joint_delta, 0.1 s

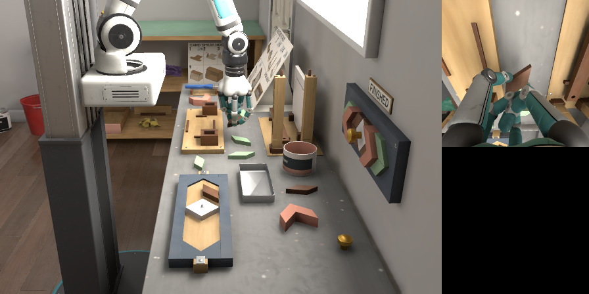R joints -16 21 138 1 21 71, 391 95 66, 0 1 -100, 55 -83 0, 27, tips 0 -21 147, -21 7 88, 13 17 147, -13 18 148, 14 5 114. Torso joints 717. Base. Camera 325 -1373 622, 1 91 -41, 100 -2 0

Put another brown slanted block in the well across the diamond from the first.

R599489523486490404485t500506497i501500505m499495498r501495498l502501495
